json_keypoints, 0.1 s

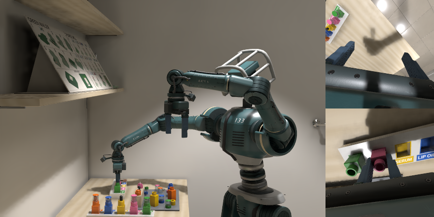R 452 -561 919, -1 -1 -100, -43 -90 1, 30. L 488 130 1289, 0 0 -100, 0 100 0, 110. Base. Camera 1217 1366 1485, -48 -88 -7, -88 48 0
{"right": {"points": [453.4, -559.9, 1039.4, 462.9, -538.4, 919.1, 441.5, -583.8, 919.8]}, "left": {"points": [488.4, 129.6, 1408.7, 488.4, 194.5, 1288.7, 488.3, 64.5, 1288.7]}, "base": [0.0, 0.0, 0.000]}

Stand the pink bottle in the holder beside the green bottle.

{"right": {"points": [453.4, -559.8, 1036.2, 461.9, -540.6, 915.9, 442.4, -581.5, 916.6]}, "left": {"points": [488.4, 129.7, 1408.7, 488.4, 194.6, 1288.7, 488.3, 64.6, 1288.7]}, "base": [-0.1, 0.1, 0.000]}
